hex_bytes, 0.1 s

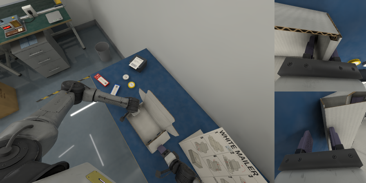R 153 761 -41, -43 69 58, -41 -72 56, 46. L -31 793 215, -3 100 6, -59 -7 81, 29. Base. Camera 820, 0 90 43, 100 0 0

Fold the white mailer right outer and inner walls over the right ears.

80085782C7577FA7F682F800800800800800800AFA800800800
